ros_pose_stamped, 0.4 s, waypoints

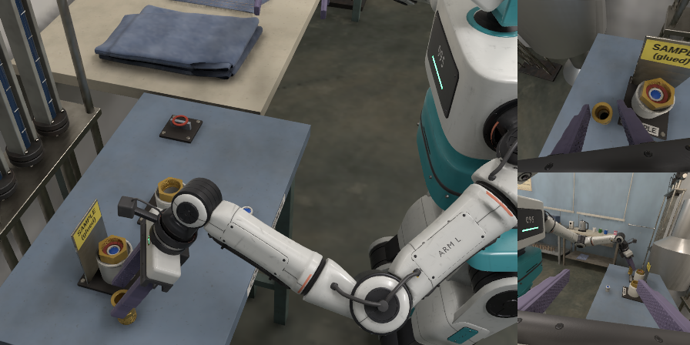R 408 -255 287, 8 98 -20, 100 -8 0, 128. L 692 316 62, 56 10 -82, 17 -98 0, 52. Camera 427 898 940, 3 -71 -70, -100 -4 -1
right_pose: {position: {x: 0.4077, y: -0.2553, z: 0.2874}, orientation: {x: -0.569, y: -0.527, z: -0.465, w: 0.427}}
right_gripper: {position: 0.1280}
left_pose: {position: {x: 0.6916, y: 0.3163, z: 0.0622}, orientation: {x: -0.950, y: -0.083, z: -0.299, w: 0.027}}
left_gripper: {position: 0.0519}

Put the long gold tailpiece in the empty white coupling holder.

right_pose: {position: {x: 0.4078, y: -0.2552, z: 0.2874}, orientation: {x: -0.569, y: -0.527, z: -0.465, w: 0.427}}
left_pose: {position: {x: 0.6896, y: 0.3176, z: 0.0691}, orientation: {x: -0.917, y: -0.055, z: -0.395, w: 0.026}}
